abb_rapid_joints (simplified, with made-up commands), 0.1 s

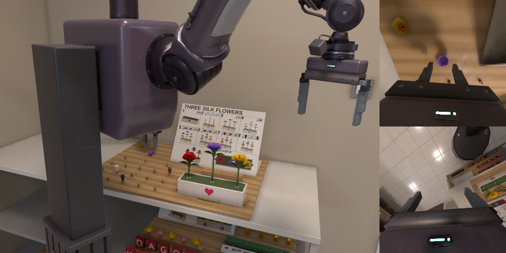R joints 27 138 -18 125 -76 43 111, 290 -438 459, 0 0 -100, 0 100 0, 110. L joints 76 54 -113 58 -56 10 -64, 500 486 69, 0 0 -100, 31 -95 0, 49. Torso joints 837. Base. Camera -395 -692 622, 68 68 -29, 71 -70 3
T_ROB_R: MoveAbsJ [27.1,137.5,-18.3,124.6,-76.3,42.7,110.6], v10, fine, tool0;
T_ROB_R: g_MoveTo 110.0;
T_ROB_L: MoveAbsJ [76.3,54.4,-113.1,57.6,-56.0,10.5,-63.6], v10, fine, tool0;
T_ROB_L: g_MoveTo 48.6;
Set_torso [836.9];
Set_base [0.0,0.0,0.0];

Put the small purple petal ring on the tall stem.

T_ROB_R: MoveAbsJ [27.0,137.5,-18.3,124.6,-76.3,42.7,110.7], v10, fine, tool0;
T_ROB_L: MoveAbsJ [75.8,53.8,-113.1,56.7,-55.7,10.8,-63.5], v40, fine, tool0;
Set_base [0.0,0.1,0.0];
